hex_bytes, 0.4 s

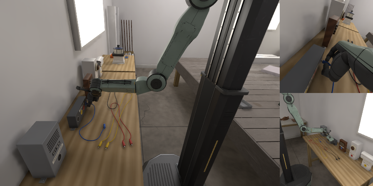R -333 591 866, -33 94 -2, -6 0 100, 0, tips 23 41 128, 25 67 131, 8 54 76, -14 51 67. Base. Camera 627, 2 49 87, 100 -4 0

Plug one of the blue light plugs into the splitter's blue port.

83E7ED810800800800FF48228FA75C83971C73F7FA7FD8108007FF814800800800
